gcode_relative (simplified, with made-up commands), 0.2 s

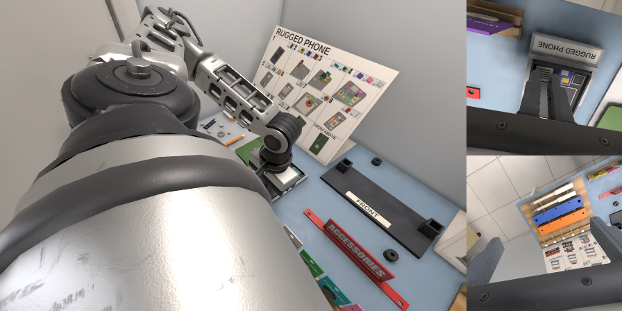R 273 -297 521, 0 0 -100, 0 100 0, 110. L 264 290 42, 0 0 -100, -21 98 0, 10. Base. Head 66 49. Camera 71 71 507, 26 60 -76, 92 -40 0

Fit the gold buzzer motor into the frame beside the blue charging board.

T2 G91 G1 X-0.5 Y0.3 Z2.5
